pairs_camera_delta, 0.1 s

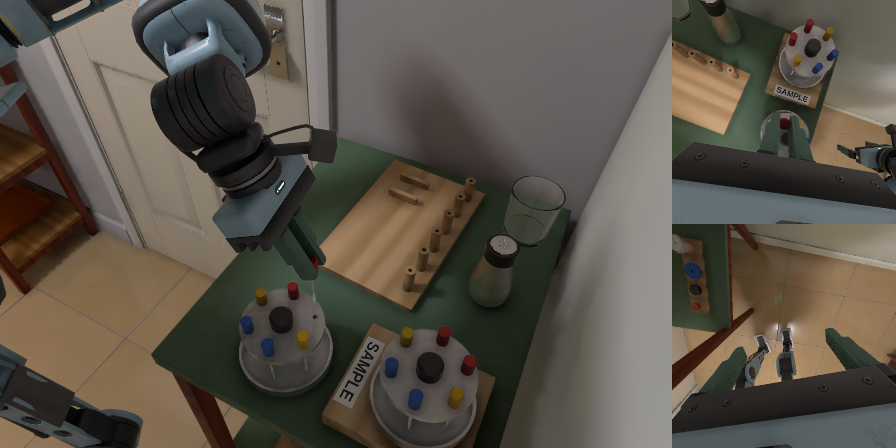R -190 435 568, 1 69 73, -10 72 -68, 110. L -29 43 563, 43 73 53, -37 68 -63, 12. Base. Camera 1474, -1 -69 -73

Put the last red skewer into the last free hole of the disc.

R: position x=+0 y=+0 z=+0 | L: position x=+0 y=+2 z=+2 rotation rx=+0.1 ry=+0.0 rz=+0.0 grip=-12 | base forward=+0 left=+0 turn_left=+0.0
